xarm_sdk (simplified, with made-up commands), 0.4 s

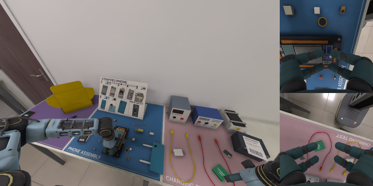R 299 -339 131, 0 0 -100, -32 95 0, 35, tips 19 -26 110, 19 26 110, -19 26 111, -19 -26 110. L 344 242 32, 1 0 -100, -100 -1 -1, 12, tips 19 15 108, 19 -13 108, -19 -13 108, -19 13 108. Base. Camera 136 21 645, 77 20 -61, 25 -97 0
right.set_servo_cartesian([299.0, -338.6, 130.9, 179.8, 0.2, -161.4])
right.set_gripper_position(269)
right.move_thumb(18.6, -25.8, 110.1)
right.move_index(18.6, 25.8, 110.3)
right.move_middle(-18.6, 25.9, 110.6)
right.move_ring(-18.6, -25.8, 110.3)
left.set_servo_cartesian([343.9, 242.1, 31.9, -179.7, 0.1, -89.4])
left.set_gripper_position(90)
left.move_thumb(18.6, 15.0, 107.9)
left.move_index(18.6, -13.1, 108.0)
left.move_middle(-18.6, -13.5, 107.9)
left.move_ring(-18.6, 13.4, 107.8)
base.move(0.0, 0.0, 0.0)

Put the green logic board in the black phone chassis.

right.set_servo_cartesian([299.3, -338.5, 130.7, 179.9, 0.2, -161.4])
right.move_thumb(18.6, -26.1, 110.1)
right.move_index(18.6, 25.1, 110.8)
right.move_middle(-18.6, 25.7, 110.5)
right.move_ring(-18.6, -25.1, 110.8)
left.set_servo_cartesian([426.8, 181.5, 56.4, -179.8, 0.1, -88.9])
left.set_gripper_position(245)
left.move_thumb(18.6, 24.8, 109.4)
left.move_index(18.6, -23.6, 108.8)
left.move_middle(-18.6, -23.4, 109.0)
left.move_ring(-18.6, 23.8, 108.7)
base.move(-0.2, 0.0, 0.0)
